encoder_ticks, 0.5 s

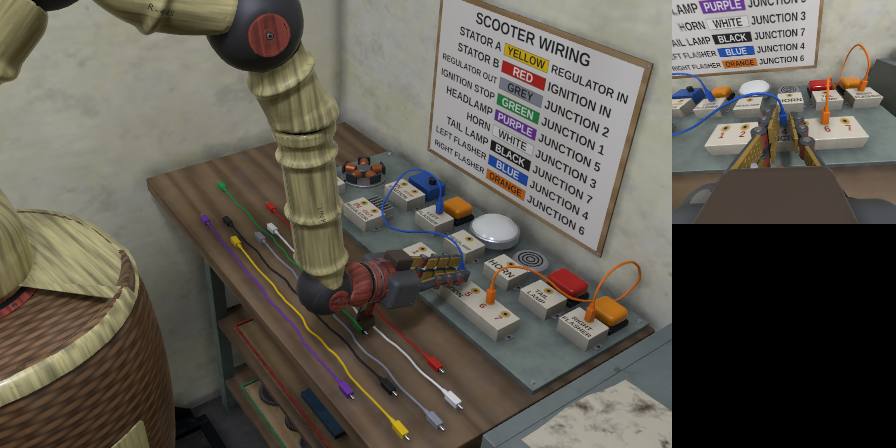R joints 111 45 60 70 -10 -67 3, -186 -678 68, -19 -93 -30, -98 21 -3, 17. Torso joints 386. Base. Camera -707 132 806, 58 -59 -56, -71 -71 0
3315,2556,2725,2845,1933,1288,2080,17,386,0,0,2048

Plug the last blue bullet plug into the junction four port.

3308,2541,2720,2855,1945,1315,2059,17,386,0,0,2048
